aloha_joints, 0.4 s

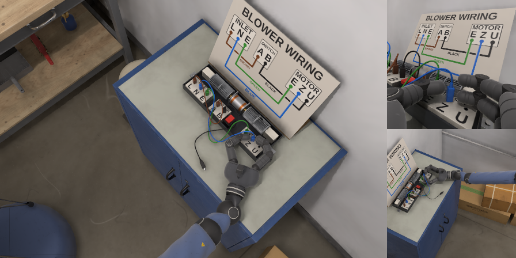R joints 30 53 -53 59 23 29 154, 974 -635 64, 94 33 2, 32 -94 10, 19, tips 0 -22 159, 15 19 160, -15 20 160. Torso joints 901. Base. Camera 536 -736 1184, 28 23 -93, 64 -77 0
[0.517, 0.928, -0.929, 1.023, 0.396, 0.508, 2.686, 0.12, 0.000, -0.022, 0.159, 0.015, 0.019, 0.160, -0.015, 0.020, 0.160, 0.901, 0.000, 0.000, 0.000]

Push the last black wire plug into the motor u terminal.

[0.512, 0.932, -0.927, 1.028, 0.397, 0.507, 2.687, 0.14, 0.000, -0.022, 0.159, 0.015, 0.020, 0.160, -0.015, 0.021, 0.160, 0.901, 0.000, 0.000, 0.000]
